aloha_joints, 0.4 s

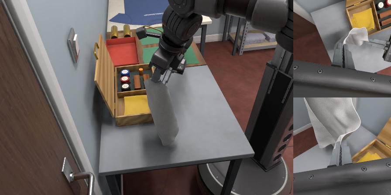R joints 13 35 -48 116 -4 -39 31, 510 -114 999, 73 49 -47, 61 -79 12, 2. L joints 87 10 -87 85 -71 -10 108, 584 -15 1124, 21 -31 -93, -81 -58 1, 2. Torso joints 915. Camera 852 500 1553, -31 -69 -66, -89 46 -6
[1.519, 0.167, -1.518, 1.482, -1.246, -0.176, 1.893, 0.02, 0.233, 0.615, -0.842, 2.028, -0.076, -0.688, 0.537, 0.02, 0.915]

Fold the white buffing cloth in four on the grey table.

[1.596, 0.178, -1.637, 1.353, -1.232, 0.095, 1.616, 0.00, 0.380, 0.686, -0.798, 2.184, -0.541, -0.849, 0.977, 0.00, 0.916]
